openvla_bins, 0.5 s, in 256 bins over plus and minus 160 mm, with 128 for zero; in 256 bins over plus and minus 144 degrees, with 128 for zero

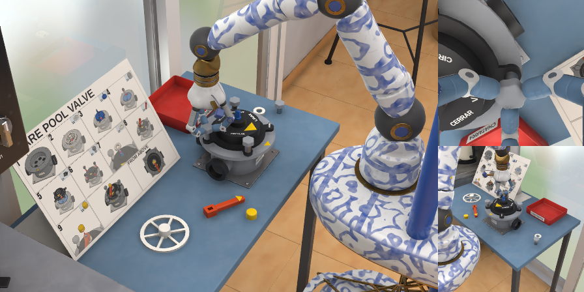R -30 -41 1704, 0 76 65, -99 -11 13, 23, tips 0 -20 131, 17 10 132, -17 8 132. Base. Camera 1195, 0 -76 -64

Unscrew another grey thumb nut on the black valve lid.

128 128 128 128 85 91 14 128 128 128 128 127 128 128 129 128 128 128 128
